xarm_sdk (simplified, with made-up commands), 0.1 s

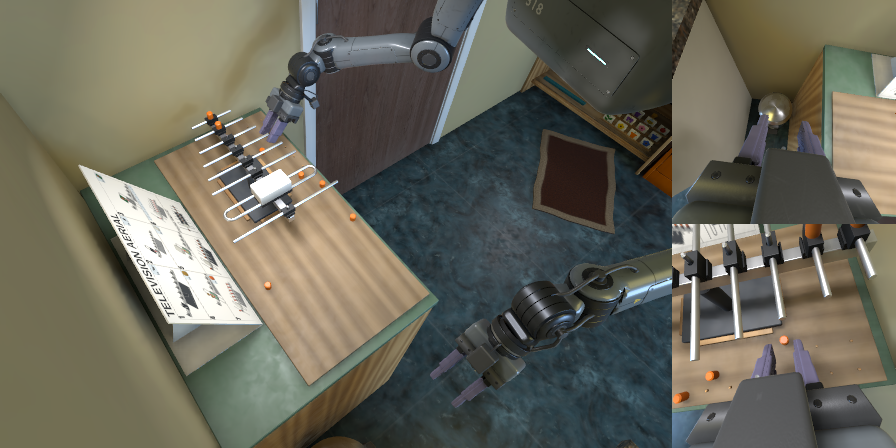R 422 -485 68, 60 13 -79, 22 -98 0, 28. L 371 317 207, 63 11 -77, 17 -99 0, 44. Base. Camera 642 371 967, -25 -48 -84, -91 42 4
right.set_servo_cartesian([422.0, -485.3, 68.4, 180.0, -37.9, 12.7])
right.set_gripper_position(253)
left.set_servo_cartesian([371.2, 317.2, 206.7, -180.0, -39.9, 9.7])
left.set_gripper_position(394)
base.move(0.0, 0.0, 0.0)

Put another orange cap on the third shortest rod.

right.set_servo_cartesian([422.9, -484.7, 67.4, 179.9, -37.9, 12.6])
left.set_servo_cartesian([371.3, 317.2, 206.7, -180.0, -39.9, 9.7])
base.move(0.1, -0.1, 0.0)
